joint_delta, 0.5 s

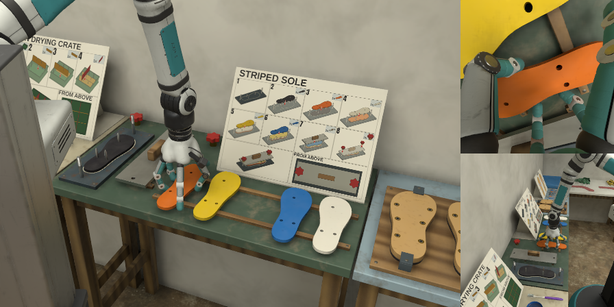R joints 38 58 107 1 15 -111, 425 -282 19, 0 0 -100, 29 96 0, 70, tips 0 -42 147, 108 -35 133, 25 36 146, -25 35 146, -107 -35 135. Torso joints 832. Base. Camera -644 -378 767, 85 -3 -52, -2 -100 1

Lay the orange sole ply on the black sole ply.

R495452527499522501484t500504499i497501503m499498500r501498500l498499497
